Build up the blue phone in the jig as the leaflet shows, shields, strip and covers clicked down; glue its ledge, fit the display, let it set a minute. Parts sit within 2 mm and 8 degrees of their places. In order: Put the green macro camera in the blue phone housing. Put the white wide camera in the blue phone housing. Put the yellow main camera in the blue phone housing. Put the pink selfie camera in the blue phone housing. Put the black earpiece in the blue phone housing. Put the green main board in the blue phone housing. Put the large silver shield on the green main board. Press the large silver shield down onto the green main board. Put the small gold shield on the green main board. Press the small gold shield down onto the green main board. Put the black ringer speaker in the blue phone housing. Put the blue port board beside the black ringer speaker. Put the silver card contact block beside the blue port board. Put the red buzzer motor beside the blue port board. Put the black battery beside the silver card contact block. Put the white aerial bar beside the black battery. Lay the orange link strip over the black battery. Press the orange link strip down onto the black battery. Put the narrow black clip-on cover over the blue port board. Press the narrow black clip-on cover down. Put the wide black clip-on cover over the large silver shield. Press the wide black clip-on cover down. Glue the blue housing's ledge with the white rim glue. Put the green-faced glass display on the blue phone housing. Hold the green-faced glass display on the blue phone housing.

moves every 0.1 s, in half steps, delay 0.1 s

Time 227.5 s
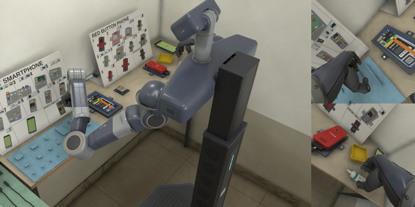C540 R551759667500600500418500557038t515520624i521574626m504573625r488574622l472576609e605745595 L420754536517597481565474429028t516483607i516423608m506457574r490460566l478460559e439726454

hold
hold
R499498496
R497498496
hold
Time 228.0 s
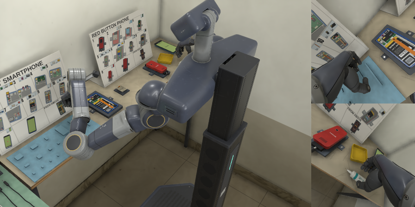C540 R551759667500600500418500557038t515520624i521574626m504573625r488574622l472576609e605745595 L420754536517597481565474429028t516483607i516423608m506457574r490460566l478460559e439726454

hold
hold
R504514501500506500500
R505528503500512500500
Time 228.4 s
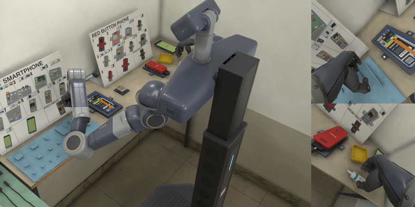C540 R550760667500600500418500557038t515520624i521574626m504573625r488574622l472576609e605745595 L420754536517597481565474429028t516483607i516423608m506457574r490460566l478460559e439726454

R504530501
R502524498
R502518498
R500512498
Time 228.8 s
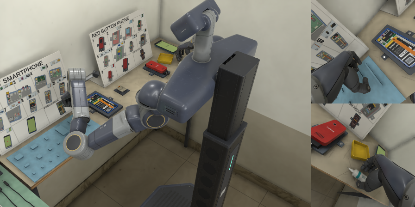C540 R551766667500600500421500561038t515520624i521574626m504573625r488574622l472576609e603748592 L420754536517597481565474429028t516483607i516423608m506457574r490460566l478460559e439726454

R500506498
hold
hold
R502498498t500504500i500495500m500496500r500496500l500496500
Rt500505500i500494500m500495500r500495500l500495500
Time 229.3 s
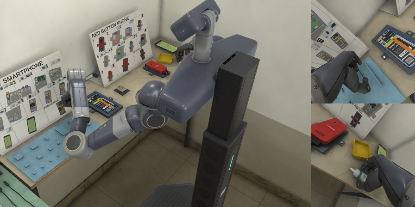C540 R551767667500600500421500561037t515521624i521573626m504573625r488574622l472575609e603749591 L420754536517597481565474429028t516483607i516423608m506457574r490460566l478460559e439726454

Rt500505500i500494500m500495500r500495500l500495500
Rt500505500i500494500m500495500r500495500l500495500
Rt500504500i500494500m500495500r500495500l500495500
Rt500504500i500494500m500495500r500495500l500495500
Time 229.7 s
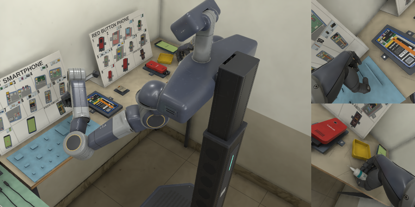C540 R551767667500600500421500561025t515526625i521566626m504567625r488568622l472569609e603749591 L420754536517597481565474429028t516483607i516423608m506457574r490460566l478460559e439726454

Rt500501500i500498500m500499500r500494500l500494500
Rt500506498i500497498r500494500l500494500
Rt500508498m500500499
Rt500509498i500495499m500497499r500499500l501497500
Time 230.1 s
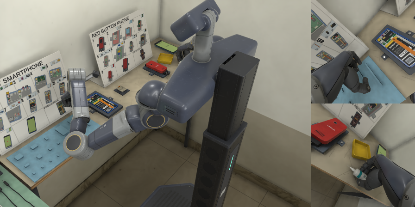C540 R551767667500600500421500561023t515526625i521564625m504565626r488562622l472562609e603749591 L420754536517597481565474429028t516483607i516423608m506457574r490460566l478460559e439726454

Rr500499499
R502494498t500507499r500498499
R502486498m500499500r500498499
R500474498r500499500
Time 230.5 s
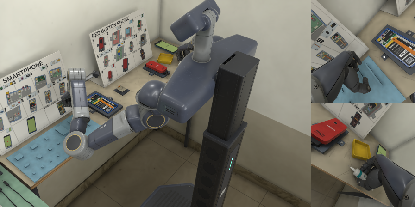C540 R551767667500600500421500561022t515527625i521564626m504564625r488562622l473560609e603749591 L420754536517597481565474429028t516483607i516423608m506457574r490460566l478460559e439726454

R500464498
R500454498
R502452498
R502468498
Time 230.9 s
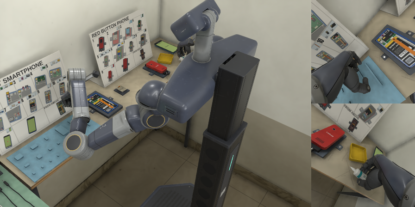C540 R551759667500600500421500561023t515527625i521564626m504565626r488561622l473560609e604746594 L420754536517597481565474429028t516483607i516423608m506457574r490460566l478460559e439726454

hold
hold
hold
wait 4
R490482485506496497500e507494503
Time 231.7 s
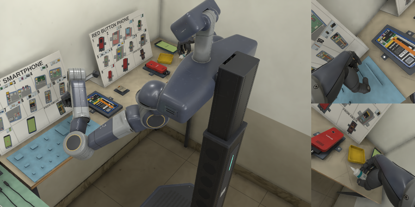C540 R551756667500600500421500561023t515527625i521564626m504565626r488561622l473560609e604745596 L420754536517597481565474429028t516483607i516423608m506457574r490460566l478460559e439726454

R475464469509492495500
R456450452515486492500
R442448436519482489500
R434460425521480491500
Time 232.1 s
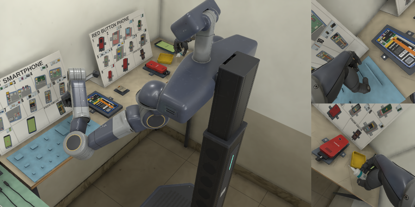C540 R544748660505600509416499554022t515527625i521564626m504565626r488561622l473560609e605744597 L420754536517597481565474429028t516483607i516423608m506457574r490460566l478460559e439726454

R429476422523480494500e487510496
R429490420524482498500e486516490
R429496418522482499500
R429500418522482499500
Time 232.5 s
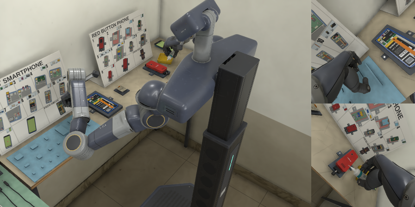C540 R527744642506596529409494540022t515527625i521564626m504565626r488561622l473560609e601747596 L420754536517597481565474429028t516483607i516423608m506457574r490460566l478460559e439726454

R427500420522482499500
R427500418522482499500m500498499r500499500
R429500418524482498500e462504516
R429500420524482498500e457498523
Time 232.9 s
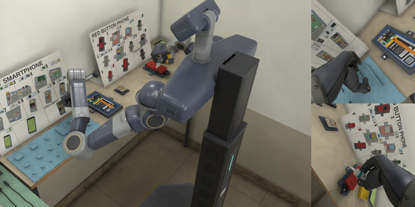C540 R512744627503590544404490528022t515527625i521564626m504565626r488561622l473560609e595750596 L420754536517597481565474429028t516483607i516423608m506457574r490460566l478460559e439726454

R429502420522482499500e443496527
R429502420522482497500e432496529
R429502420524482498500e421492528
R431502420524482498500e413488526
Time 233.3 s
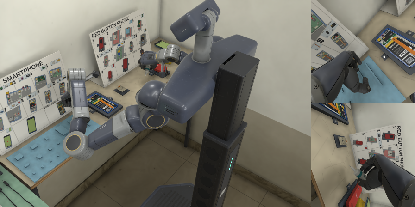C540 R496744610498581559401488513022t515527625i521564626m504565625r488561622l473560609e583749601 L420754536517597481565474429028t516483607i516423608m506457574r490460566l478460559e439726454

R431502420522482499500e406486519
R429500420522482499500e399484512
R429502420524482498500e395482502
R431502422524482498500e398480494
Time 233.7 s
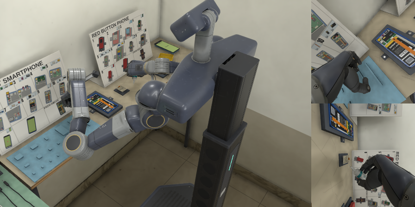C540 R480744594490569571401489497022t515527625i521564626m504565625r488561622l473560609e563747606 L420754536517597481565474429028t516483607i516423608m506457574r490460566l478460559e439726454

R431502422524482498500e401480485
R431500422522480499500e405476476
R431502420522480499500
R431502422522482499500
